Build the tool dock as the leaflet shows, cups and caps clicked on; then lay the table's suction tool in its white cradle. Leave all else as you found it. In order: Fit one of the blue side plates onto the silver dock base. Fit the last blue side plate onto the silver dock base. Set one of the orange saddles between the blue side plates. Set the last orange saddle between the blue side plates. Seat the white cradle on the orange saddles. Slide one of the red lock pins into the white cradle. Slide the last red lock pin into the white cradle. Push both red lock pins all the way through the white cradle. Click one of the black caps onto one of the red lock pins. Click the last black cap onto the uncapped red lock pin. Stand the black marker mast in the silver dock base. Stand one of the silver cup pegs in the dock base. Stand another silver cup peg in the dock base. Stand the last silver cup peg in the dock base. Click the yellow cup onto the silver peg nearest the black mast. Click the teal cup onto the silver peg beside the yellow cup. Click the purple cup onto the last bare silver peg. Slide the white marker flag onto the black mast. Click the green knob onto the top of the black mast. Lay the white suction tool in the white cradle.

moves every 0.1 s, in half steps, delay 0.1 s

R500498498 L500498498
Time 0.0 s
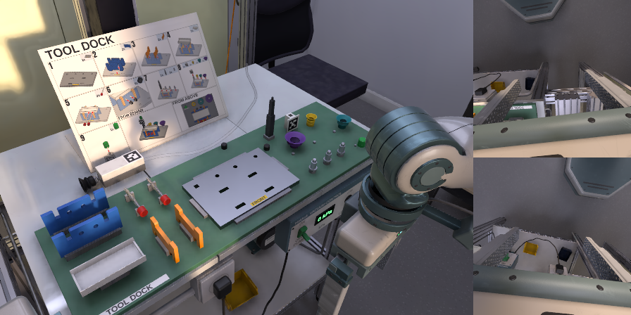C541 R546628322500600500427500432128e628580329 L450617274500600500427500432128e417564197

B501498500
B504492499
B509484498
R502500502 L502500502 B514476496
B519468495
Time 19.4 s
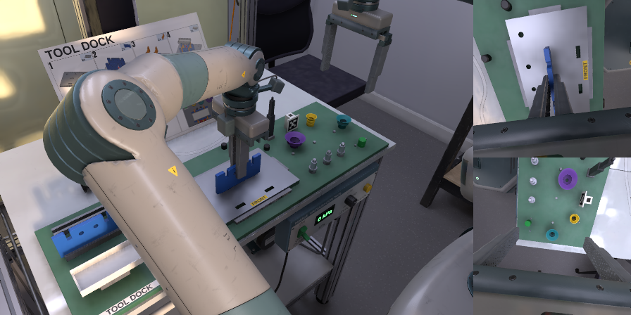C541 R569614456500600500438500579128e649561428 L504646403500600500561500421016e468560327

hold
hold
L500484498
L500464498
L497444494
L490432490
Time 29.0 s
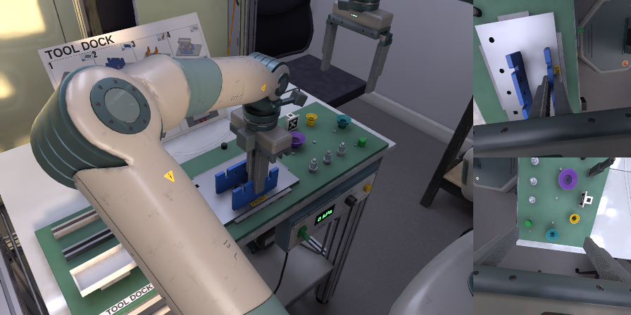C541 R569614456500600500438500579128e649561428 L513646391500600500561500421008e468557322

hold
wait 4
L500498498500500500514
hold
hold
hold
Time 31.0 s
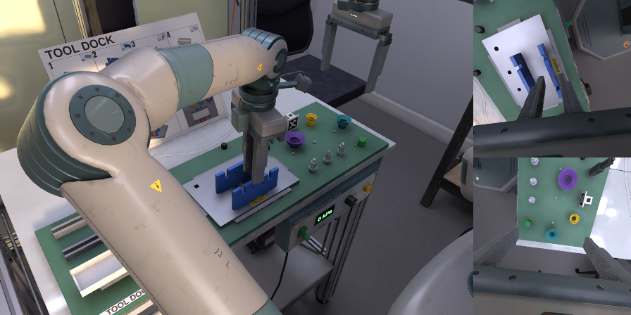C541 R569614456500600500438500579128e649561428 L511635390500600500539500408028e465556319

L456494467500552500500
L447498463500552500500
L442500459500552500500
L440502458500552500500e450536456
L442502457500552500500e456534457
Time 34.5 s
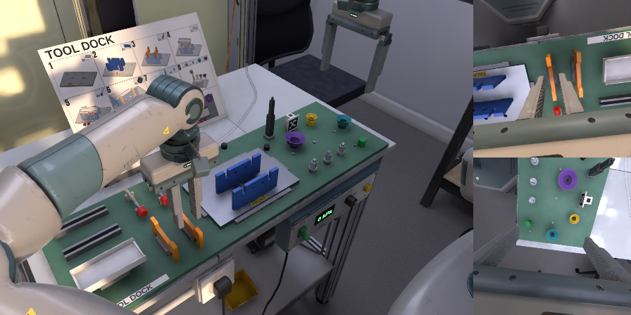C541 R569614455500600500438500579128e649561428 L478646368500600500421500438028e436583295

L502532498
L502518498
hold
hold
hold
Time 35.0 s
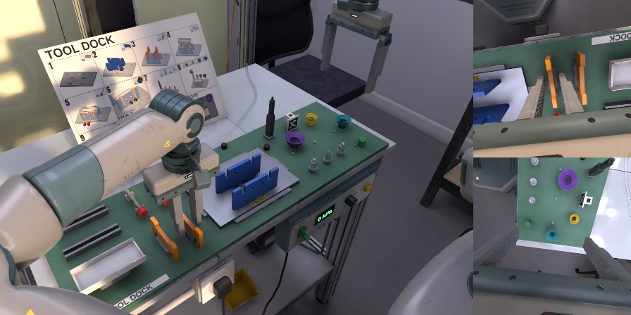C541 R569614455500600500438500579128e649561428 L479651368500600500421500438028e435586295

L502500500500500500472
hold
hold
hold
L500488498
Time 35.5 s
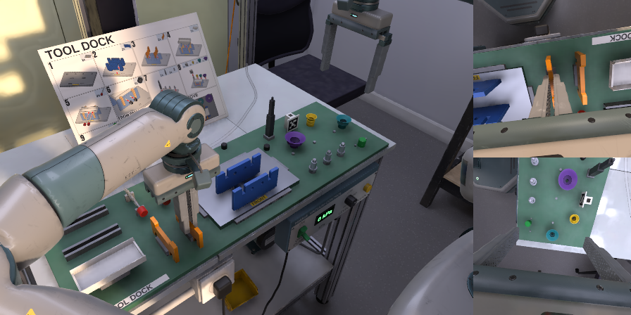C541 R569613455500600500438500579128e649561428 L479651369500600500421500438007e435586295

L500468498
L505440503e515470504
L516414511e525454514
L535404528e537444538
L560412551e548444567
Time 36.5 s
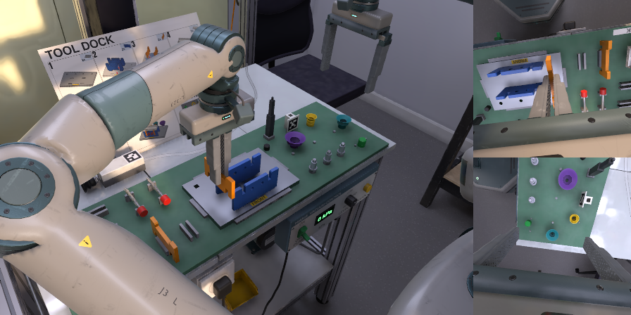C541 R569614456500600500438500579128e649561428 L496630385500600499421499438007e448572312

L599486588e577482602
L587496578e568492590
L570508563e555500574
L548520542
L526524522
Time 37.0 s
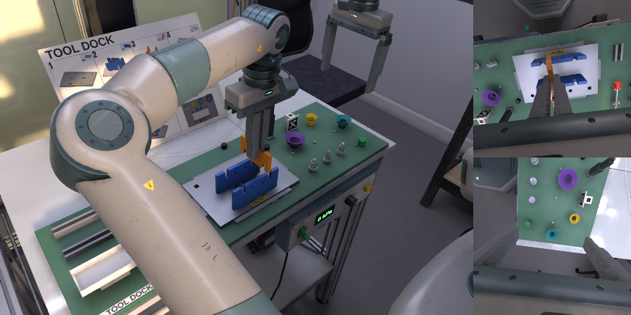C541 R569614456500600500438500579128e649561428 L513629401500600500421499438007e463568331

L511522506
hold
hold
L500500498
hold
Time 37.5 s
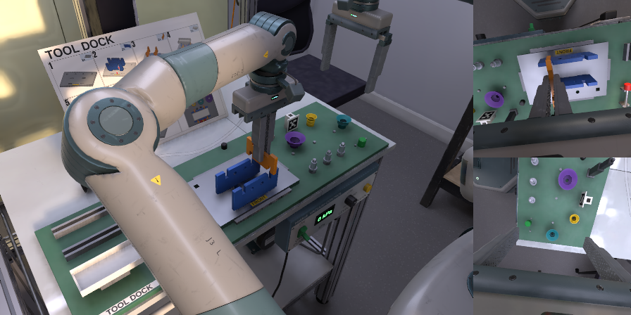C541 R569614456500600500438500579128e649561428 L516633403500600500421500438007e465569334

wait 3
L497498496
hold
hold
L499500496
L499506496
L500510498
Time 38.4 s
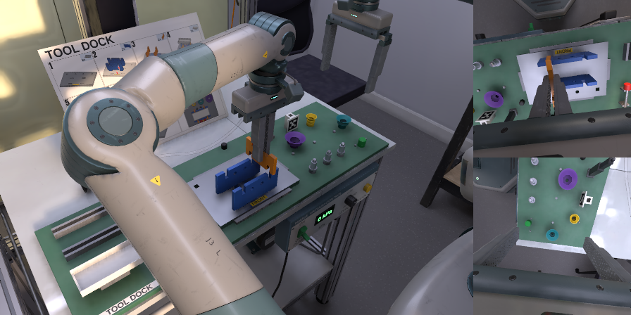C541 R569614456500600500438500579128e649561428 L515633403500600500421500438007e464570334

L500512498
L500512498
L499512496
L499512496
L501514496
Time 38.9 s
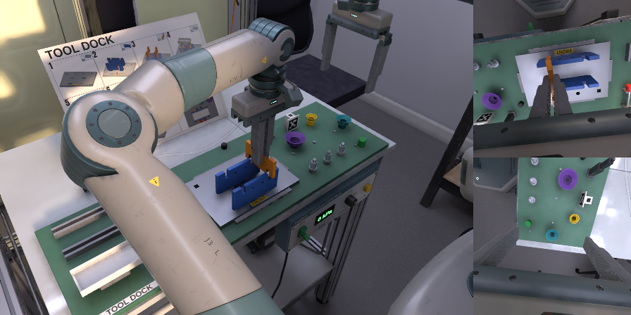C541 R569614456500600500438500579128e649561428 L515636403500600500421500438007e464571335

L502514498
L502514498
L500512498
L500512498
L500512498
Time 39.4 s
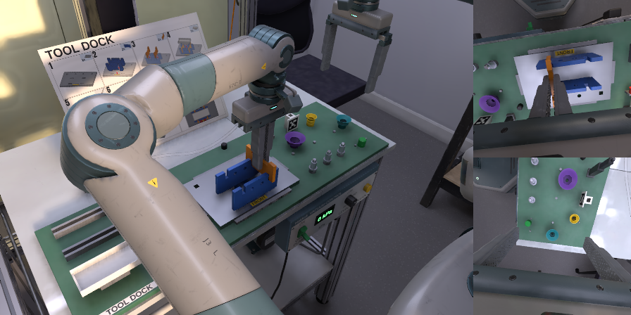C541 R569614456500600500438500579128e649561428 L516639403500600500421500438007e463572335

L499514496
L499514496
L499514496
L500514498
L500514498
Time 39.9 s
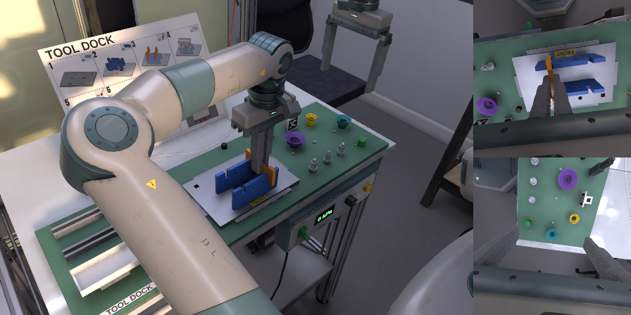C541 R569614456500600500438500579128e649561428 L515642403500600500421500438007e462574336

L500510498
hold
L499502496
hold
hold
L500498498
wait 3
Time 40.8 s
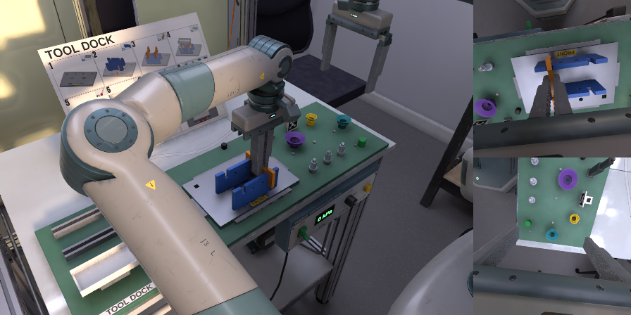C541 R569614456500600500438500579128e649561428 L515643403500600500421500438007e462574336

L500498498500500500514
hold
hold
L499484496
L499464496
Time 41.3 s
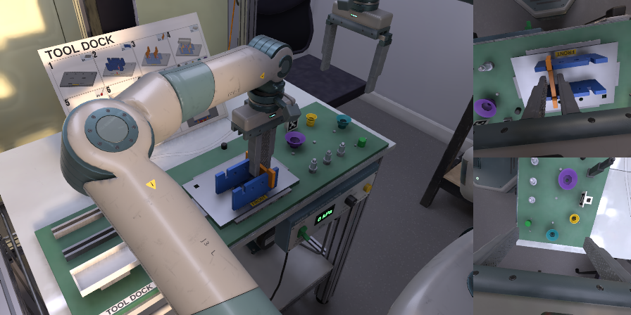C541 R569614456500600500438500579128e649561428 L515643403500600500421500438021e462574336

L494444491
L485432482
L458442459e478482453
L430462435500500500507e453492427
L408484413e431506406
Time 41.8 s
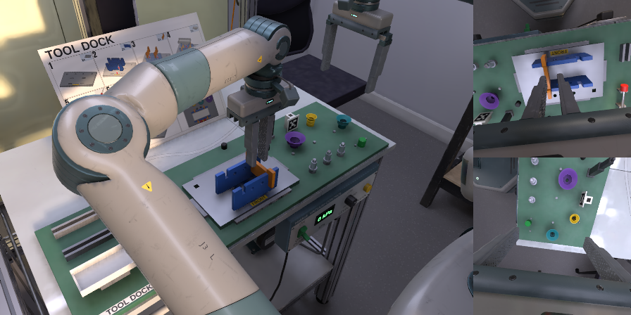C541 R569614456500600500438500579128e649561428 L512633400500600500421500438021e462571333

L398498402e423518396
L393506399e422528392
L393510399e428532389
L393510401e433536386
L393512401e439538385
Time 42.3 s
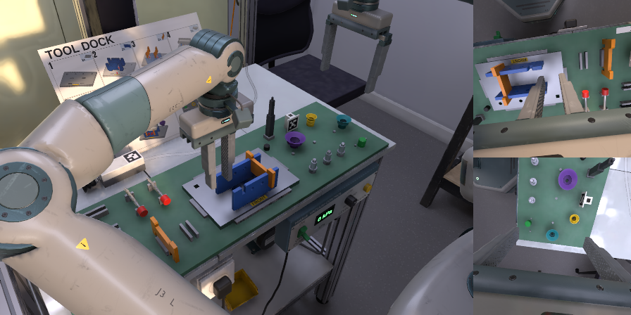C541 R569614456500600500438500579128e649561428 L491633382500600501421500438028e447574312

L396512402e446542388
L403514407e455542394
L417518419e464542409
L432524435e471538426
L454526455
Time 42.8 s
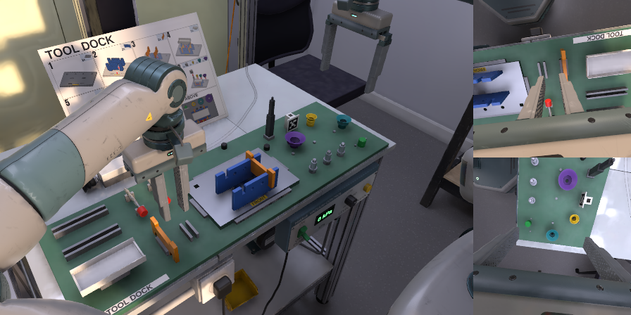C541 R569614455500600500438500579128e649561428 L472636364500600501421501438028e436582290

L475528474
L490520488
hold
hold
hold
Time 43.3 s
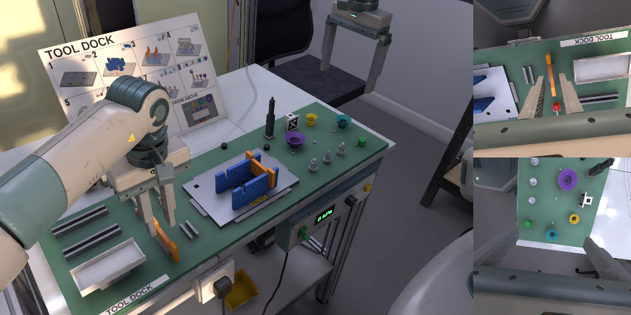C541 R569614455500600500438500579128e649561428 L467640360500600500421500438028e433586283

hold
hold
hold
L502498500
hold
L504498499
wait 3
L502516500
L502534500
L502548498
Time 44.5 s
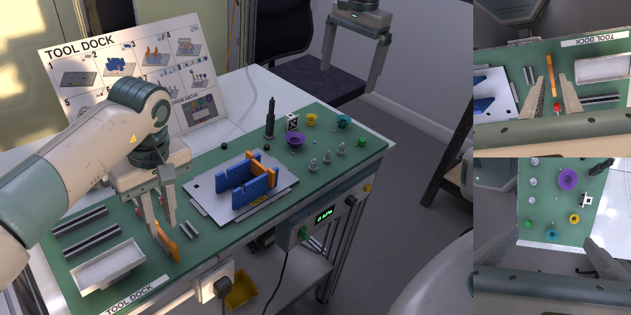C541 R569613455500600500438500579128e649561428 L468642360500600500421500438028e433586283

L502550498
L502542498
L502532498
hold
L502510498
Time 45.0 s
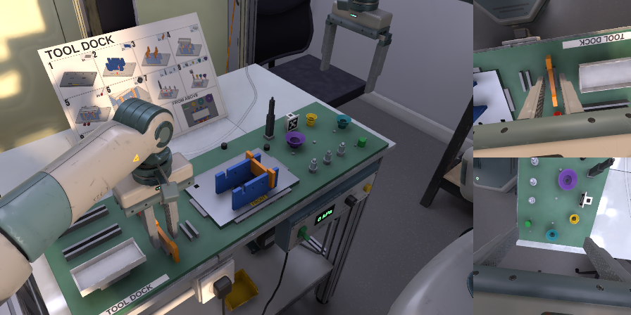C541 R569614455500600500438500579128e649561428 L468650360500600500421500438028e432591284

L502502498
hold
hold
L502498498500502500472
hold
hold
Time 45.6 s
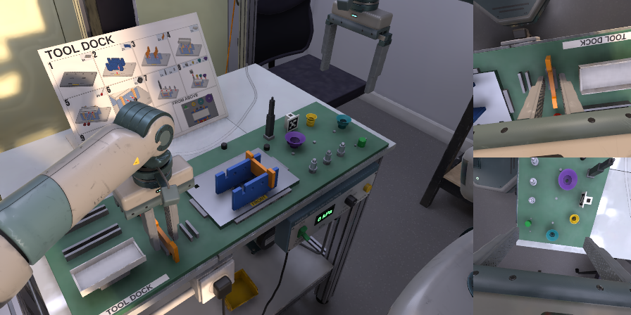C541 R569614455500600500438500579128e649561428 L468651360500600500421500439016e431591284

L502498500500500500500
L502486500e504490501
L502466500e508480501
L512444510e515468514
L534430531e523456541
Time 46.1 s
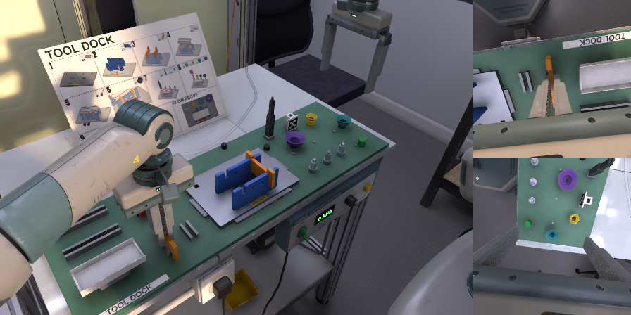C541 R569614455500600500438500579128e649561428 L468650360500600500421500439007e432590284

L561426556e533446571
L582432577e543440598
L595440589e552442613
L602448594e559446618
L602456594e563454617
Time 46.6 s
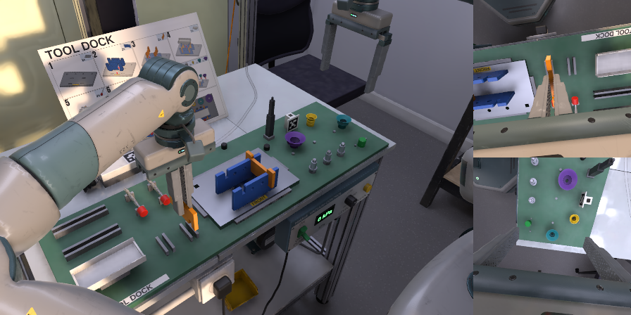C541 R569613455500600500438500579128e649561428 L479637371500600499421499439007e439580297

L601460592e566460612
L592472584e562470599
L577488568e551482583
L553504548e535494559
L529516527
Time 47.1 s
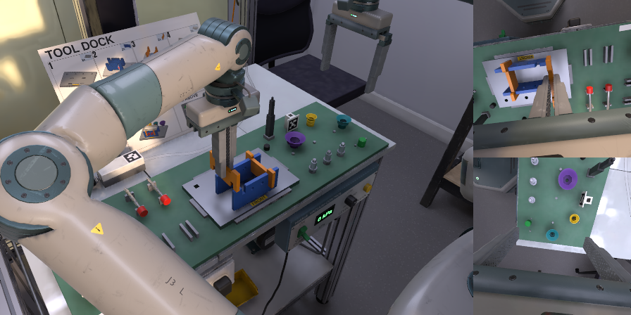C541 R569614456500600500438500579128e649561428 L498630388500600499421499439007e451571318

L512520510
hold
hold
hold
hold
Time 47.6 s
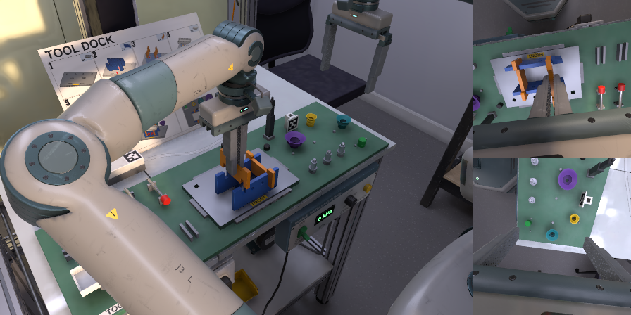C541 R569614456500600500438500579128e649561428 L501633392500600500421500439007e453572322

hold
hold
hold
L497498496
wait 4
L502502498
L502506498
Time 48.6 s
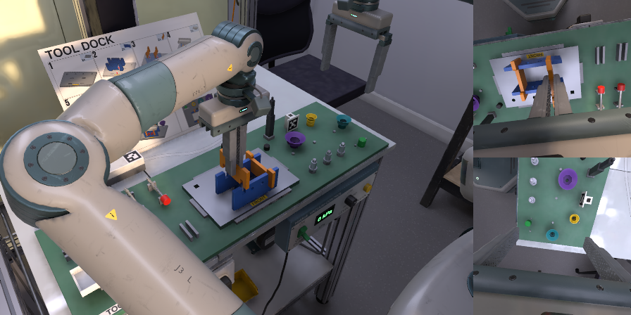C541 R569614456500600500438500579128e649561428 L501633392500600500421500439007e453572322

L502510498
L500512498
L499512496
L499512496
L500512498
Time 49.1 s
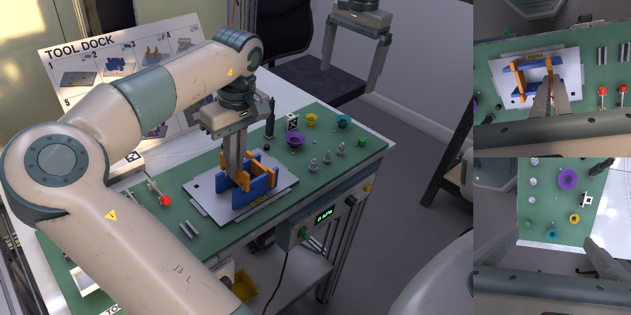C541 R569614456500600500438500579128e649561428 L501635392500600500421500439007e453573322

L500514498
L500514498
L502514498
L502514498
L501514496
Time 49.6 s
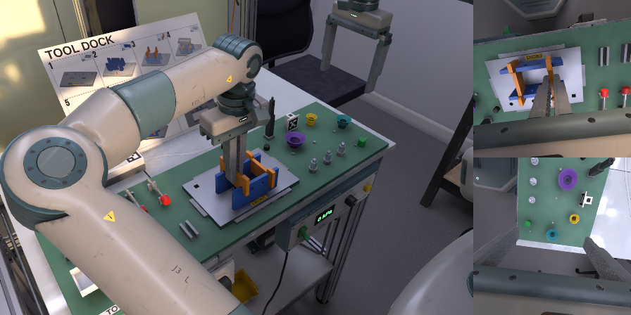C541 R569614456500600500438500579128e649561428 L501638392500600500421500439007e452575323

L499514496
L499512496
L500512498
L500512498
L500514498
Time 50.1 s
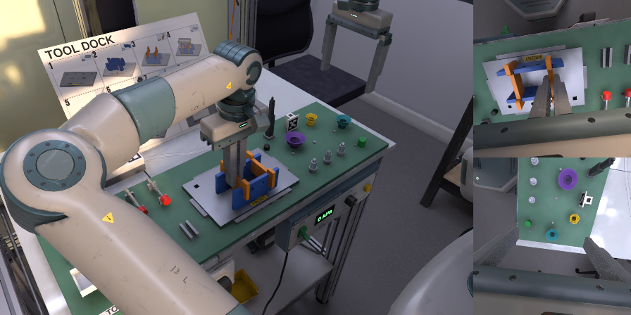C541 R569614456500600500438500579128e649561428 L501641392500600500421500439007e451576323

L500514498
L500512498
hold
hold
hold
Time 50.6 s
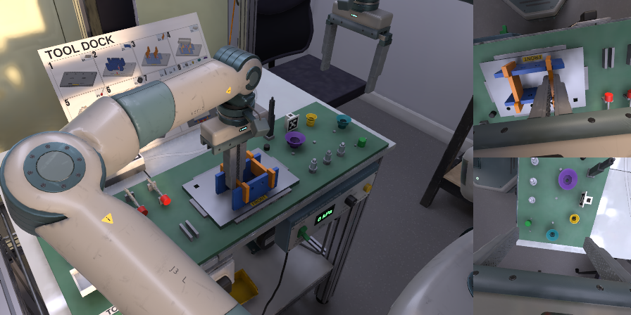C541 R569614455500600500438500579128e649561428 L501643392500600500421500439007e451577323

L500498498
hold
hold
hold
L500498498500500500514
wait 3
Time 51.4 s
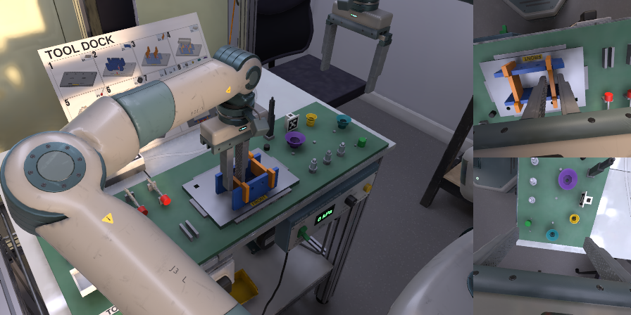C541 R569614456500600500438500579128e649561428 L501643392500600500421500439021e451577324

hold
L501484496
L501466496
L496444490
L487432484
L461442462e486484454
L432462437500500500540e465498425
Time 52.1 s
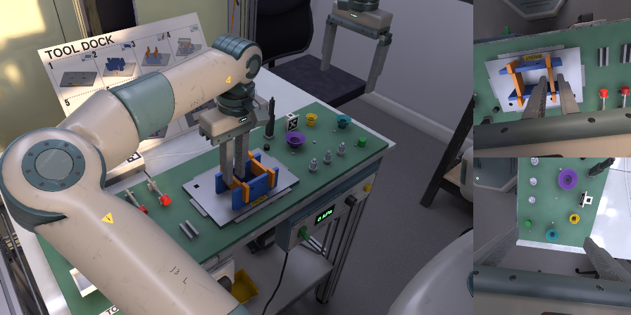C541 R569614456500600500438500579128e649561428 L501636391500600500421500439021e451575322

L408482416500500500540e446514402
L398496406500500500540e440528391
L394504403500500500540e442536388
L396510402500500500540e446540388
L394510403500500500528e452542387
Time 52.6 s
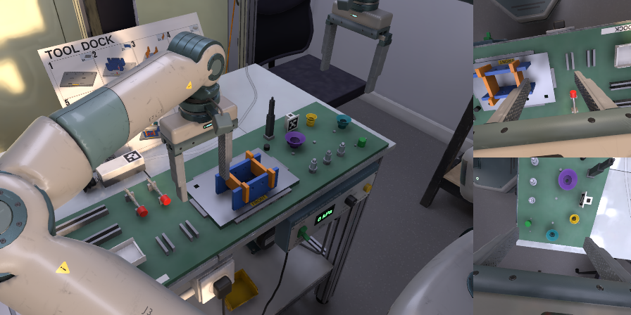C541 R569614455500600500438500579128e649561428 L484632377500600501421500439100e442577304

L396510402e458546388
L394512403e464548388
L396512402e471550391
L398512406e478548398
L405514411e484548405
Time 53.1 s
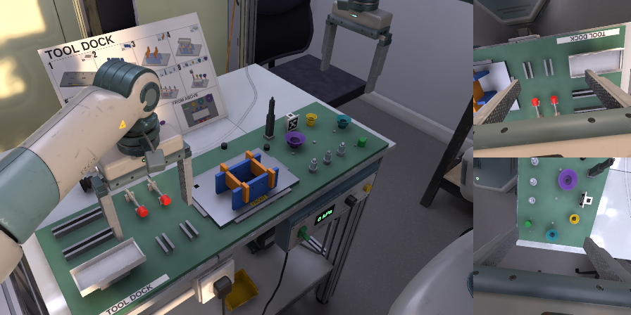C541 R569613455500600500438500579128e649561428 L463635358501600501421501439128e433586280

L418518423e488544421
L434524438
L456526457
L476526476
L490518490
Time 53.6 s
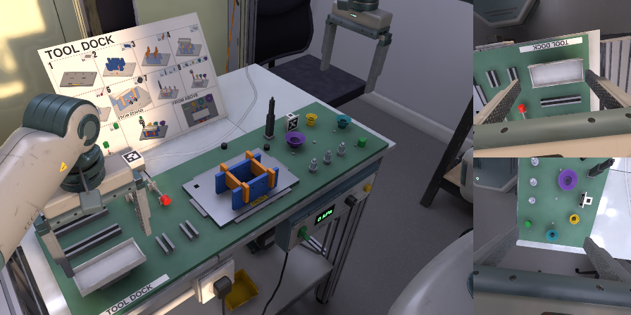C541 R569613455500600500438500579128e649561428 L447639344501600501421501439128e430595264

hold
hold
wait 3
L504498499
hold
L504498501
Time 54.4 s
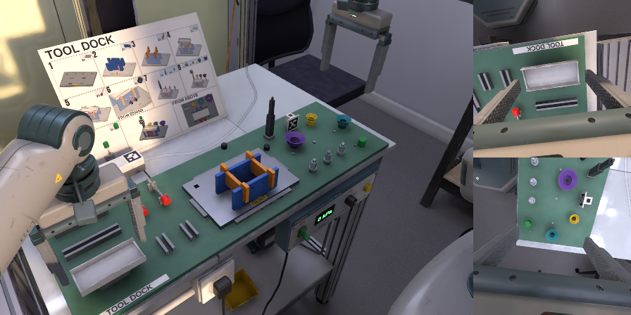C541 R569613455500600500438500579128e649561428 L445641343500600500421500439128e430596262

hold
hold
hold
L504518497
L504536497
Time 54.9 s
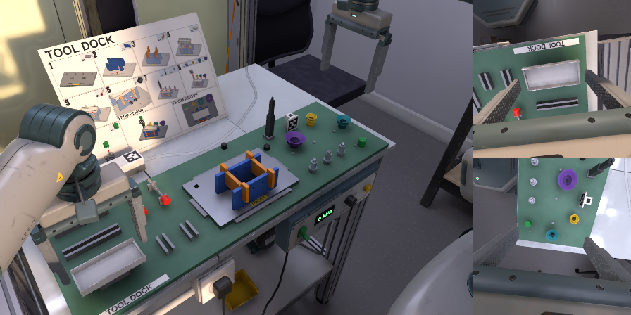C541 R569613455500600500438500579128e649561428 L446641343500600500421500439128e430596263

L503544495
L503540495
L504526497
hold
hold
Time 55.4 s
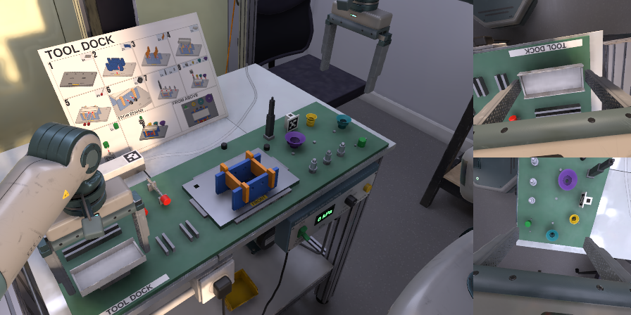C541 R569613455500600500438500579128e649561428 L446648343500600500421500439128e429600262

hold
L502498500500500500460
L502498500500500500460
L502498500500500500460
L502498498500500500490
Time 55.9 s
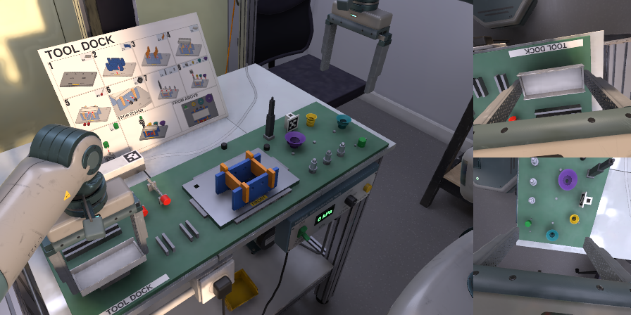C541 R569613455500600500438500579128e649561428 L446649343500600500421500439118e429600262

L502494498500500500490
L502478498500500500490
L504458501e506476511
L521440517
L541432536
L567438557
L584448573e516442595
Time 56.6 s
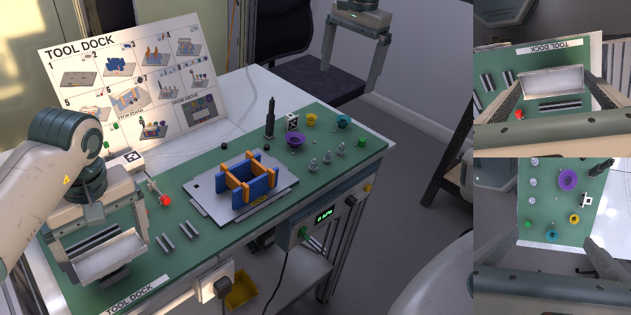C541 R569613455500600500438500579128e649561428 L449642345500600500421501439118e430595265

L598458583e522438604
L602464586500500500500e527440609
L605466587e532444612
L603468588e538448613
L603468590e544450612
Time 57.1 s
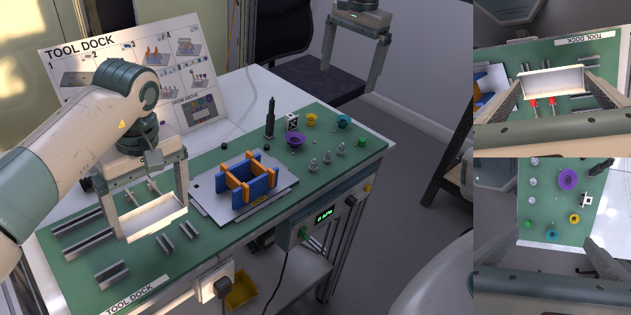C541 R569613455500600500438500579128e649561428 L466633361500600499421499439118e435583284

L603470590e550454613
L605470587e556456612
L605470587e560460611
L605470587e566462608
L603472588e569468608
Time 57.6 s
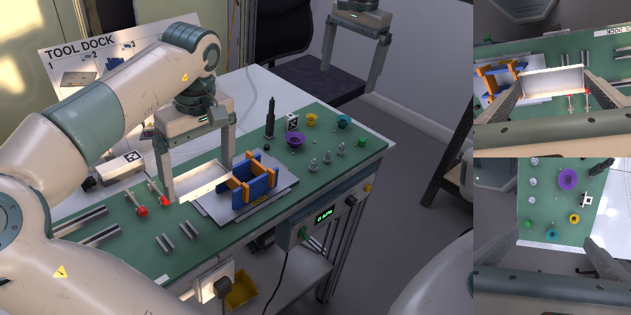C541 R569614456500600500438500579128e649561428 L487627378500600499421499439118e445573306

L598482584e570474601
L590494576
L569514559
L547530538
L526536520
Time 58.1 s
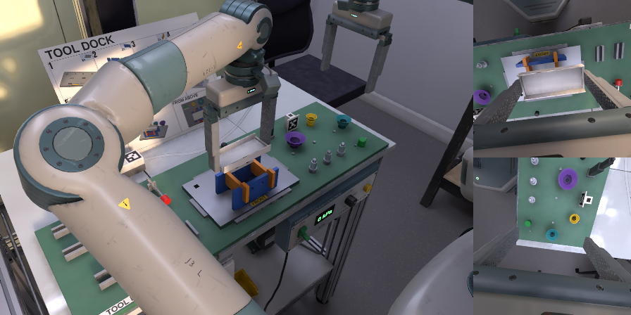C541 R569614456500600500438500579128e649561428 L506625395500600499421499439118e458568325

L511532506
L504520499
hold
hold
L500500498
